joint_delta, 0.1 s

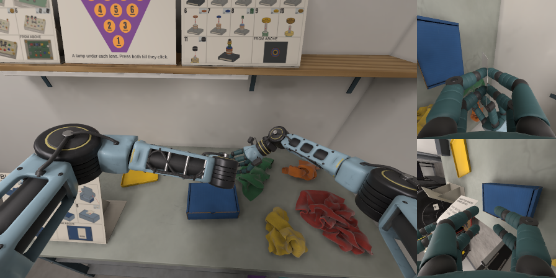R joints 72 35 -87 61 -54 63 -82, 573 -107 1067, -3 71 -71, 3 -71 -71, 24, tips 19 -20 131, 19 21 131, -19 20 131, -19 -20 131. L joints 92 10 -107 100 43 -80 -76, 533 -28 1128, 71 3 -71, 71 3 71, 0, tips 18 7 130, 19 -4 130, -19 -5 130, -19 7 130. Torso joints 884. Base. Camera 140 -1 1593, 76 0 -65, 0 -100 0

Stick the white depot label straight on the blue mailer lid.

R499499497498502498497499i500499500m500500500r500499500 L499499498500499501502500t500490495i500512494m500513494r500479487 T475 B500500500
